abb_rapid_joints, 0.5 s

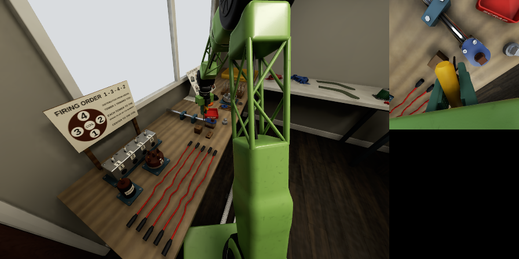R joints -6 26 108 0 45 -21, 765 73 121, 0 0 -100, 46 -89 1, 17. Torso joints 534. Base. Head -4 40. Camera 25 189 605, 77 -6 -64, -7 -100 0
MoveAbsJ [-6.0,26.3,108.1,-0.4,45.5,-21.0], vmax, fine, tool0;
g_MoveTo 16.6;
Set_torso [533.7];
Set_base [0.0,0.0,0.0];
Set_head [-4.1,39.7];

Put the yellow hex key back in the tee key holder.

MoveAbsJ [-8.6,25.0,112.0,-0.1,42.7,24.7], vmax, fine, tool0;
g_MoveTo 0.4;
Set_base [-0.1,0.1,0.0];
